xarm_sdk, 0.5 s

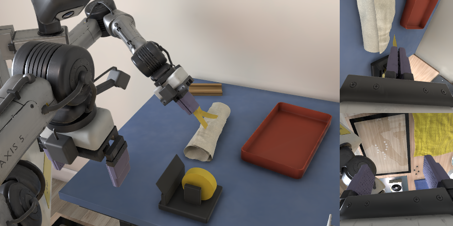R 203 -284 302, 12 17 -98, 80 -60 0, 94. L 476 106 132, 55 -43 -71, 56 -43 70, 2. Base. Camera 226 -755 669, 18 83 -53, 97 -23 -3
right.set_servo_cartesian([203.0, -284.1, 302.2, -179.8, -11.8, 53.1])
right.set_gripper_position(850)
left.set_servo_cartesian([476.0, 105.7, 132.4, 135.2, 0.2, 52.2])
left.set_gripper_position(14)
base.move(0.0, 0.0, 0.0)

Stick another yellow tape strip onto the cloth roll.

right.set_servo_cartesian([203.3, -284.3, 302.0, -179.8, -11.8, 53.1])
left.set_servo_cartesian([486.7, 119.9, 122.0, 135.1, 0.1, 52.3])
left.set_gripper_position(0)
base.move(-0.1, 0.0, 0.0)
